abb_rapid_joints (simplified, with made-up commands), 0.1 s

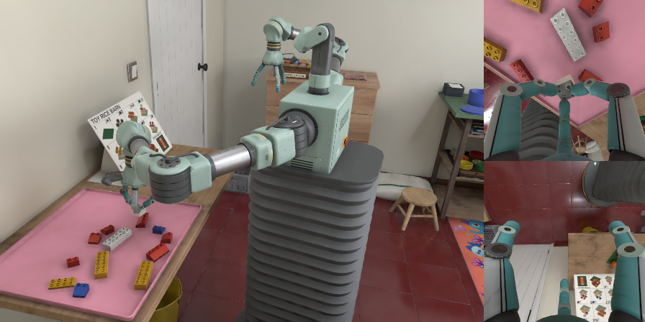R joints -14 108 41 114 -113 134 97, 327 -427 331, 0 -1 -100, 35 94 0, 142, tips 0 -82 147, 71 41 147, -71 41 147. L joints 81 65 -81 107 -131 113 1, 451 375 109, 0 1 -100, 100 -6 0, 22, tips 0 20 133, 17 -9 132, -16 -9 132. Torso joints 397. Base. Camera -251 1230 777, 36 -83 -42, -91 -41 3
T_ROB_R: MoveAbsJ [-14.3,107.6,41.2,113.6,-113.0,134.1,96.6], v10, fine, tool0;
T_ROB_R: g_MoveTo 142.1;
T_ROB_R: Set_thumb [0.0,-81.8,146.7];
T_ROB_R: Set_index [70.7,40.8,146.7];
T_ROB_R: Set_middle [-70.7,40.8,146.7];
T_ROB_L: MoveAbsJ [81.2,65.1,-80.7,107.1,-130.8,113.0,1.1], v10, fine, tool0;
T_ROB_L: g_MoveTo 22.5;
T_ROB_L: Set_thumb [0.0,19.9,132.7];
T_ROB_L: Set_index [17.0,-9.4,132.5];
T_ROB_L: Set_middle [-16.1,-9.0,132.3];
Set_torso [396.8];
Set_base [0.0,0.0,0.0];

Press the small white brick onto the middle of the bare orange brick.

T_ROB_R: MoveAbsJ [-14.2,107.5,41.2,113.7,-113.1,134.1,96.6], v10, fine, tool0;
T_ROB_L: MoveAbsJ [81.6,53.4,-80.5,105.4,-132.4,115.1,8.6], v500, fine, tool0;
T_ROB_L: g_MoveTo 7.9;
T_ROB_L: Set_thumb [0.0,14.4,129.4];
T_ROB_L: Set_index [9.4,-5.2,127.8];
T_ROB_L: Set_middle [-8.9,-5.1,127.8];
Set_base [-0.1,0.1,0.0];
